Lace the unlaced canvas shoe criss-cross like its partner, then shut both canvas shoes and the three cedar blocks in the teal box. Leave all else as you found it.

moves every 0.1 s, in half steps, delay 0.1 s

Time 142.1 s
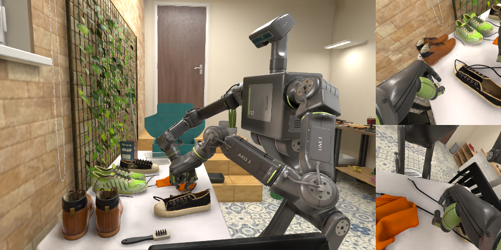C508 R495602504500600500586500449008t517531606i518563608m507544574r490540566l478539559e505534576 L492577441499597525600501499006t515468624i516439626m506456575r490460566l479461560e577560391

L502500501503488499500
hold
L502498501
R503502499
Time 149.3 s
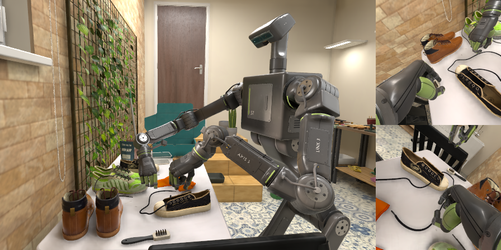C508 R461603496517599504528500404007t518531606i518563608m506543574r490540566l479539559e498535561 L491577441498596526600500508006t515468624i516439626m506456575r490460566l479461560e577562394

hold
hold
R521502530500540494500
R541506560499582489500e557496631
R549506578498598489500e572482647
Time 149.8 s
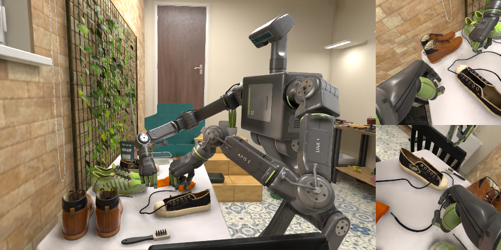C508 R462604498519598503517500401007t518531606i518563608m506543574r490540566l479539559e501535566 L491577440498596526600500508006t515468624i516439626m506456575r490460566l479461560e577562394

R551504572498596489500e573468626
R545506560495584490500
R535502546494570492500
R532502543494562494500
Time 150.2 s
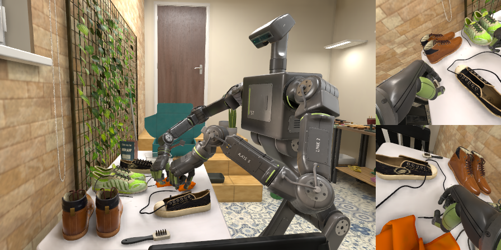C508 R472605513522597487451500413007t518531606i518563608m506543574r490540566l479539559e516529594 L492577441498597526600500508006t515468624i516439626m506456575r490460566l479461560e577562394

R531502540494558494500e554488546
R531502538494556494500e563506538
R529502538494554494500e565512533
R524502534495548496500e555508525
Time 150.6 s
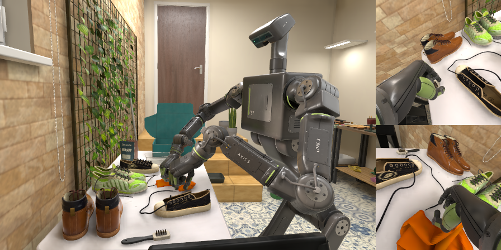C508 R478606522518595474418500442007t518531606i518563608m506543574r490540566l479539559e528526604 L491577441498596526600500508006t515468624i516439626m506456575r490460566l479461560e577562394

R515502518498528499500
R505498504500510500500
hold
hold
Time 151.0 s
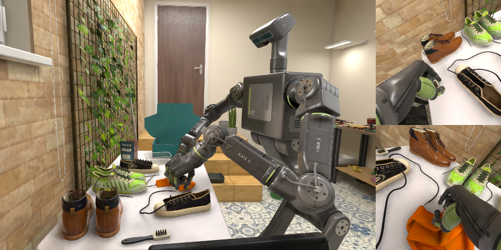C508 R482606526513594468407500462007t518531606i518563608m506543574r490540566l479539559e536527607 L491577441498597526600500508006t515468624i516439626m506456575r490460566l479461560e577562394

R496500494500482500500
R491500490500466500500
R485498489500460500500
R485498489502460501500
